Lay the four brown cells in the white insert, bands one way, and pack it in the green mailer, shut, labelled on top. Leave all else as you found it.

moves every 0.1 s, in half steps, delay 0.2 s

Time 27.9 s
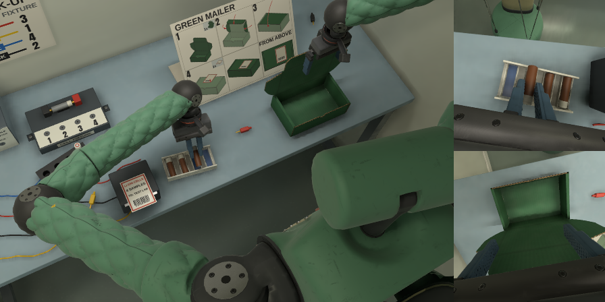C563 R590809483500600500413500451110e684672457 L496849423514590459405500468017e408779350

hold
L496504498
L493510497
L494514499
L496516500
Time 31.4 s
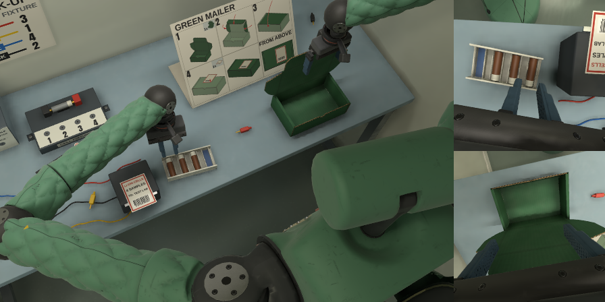C563 R590809483500600500413500451110e684672457 L473841420508598480404502473026e397770334

L373482484554504513500e465460361
L369484485554504513500e474462355
L372490485554504513500e487472361
L368494490556502514500e496474372
L371500495556504514500
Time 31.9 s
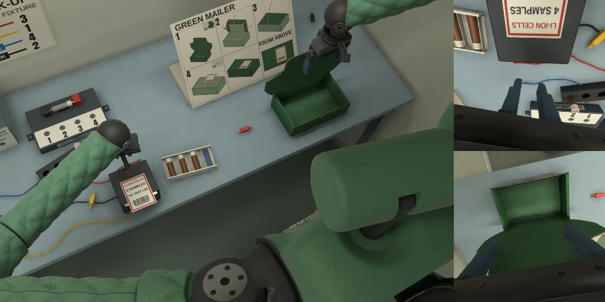C563 R590809483500600499413500451110e685672457 L439837417496596528403503478026e385759294

L381510503556504514500
L403520512553504511500
L438526518541502509500
L467526519528502506500
L490516514514500503500
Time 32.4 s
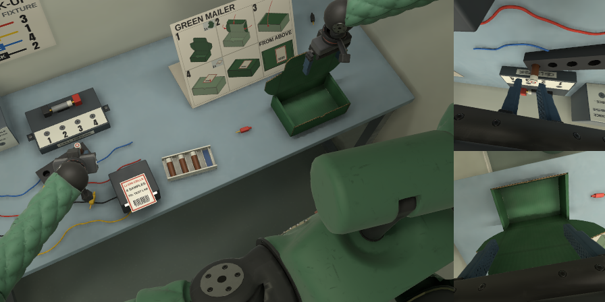C563 R590809483500600500413500451110e684672457 L409839417488571569402501482026e386754266

hold
hold
hold
hold
hold
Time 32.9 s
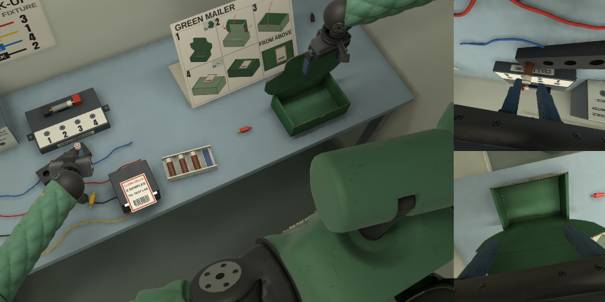C563 R590809483500600500413500451110e684672457 L406842419486565575402500482026e388758263

L506500501
hold
hold
hold
L502512506
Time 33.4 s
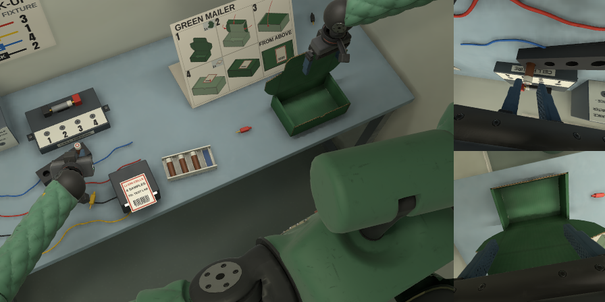C563 R590809483500600500413500451110e684672457 L407842420486565575402500482026e388759264

L500526514
L500536522
L497536525501500502500
L499528524
L499518520
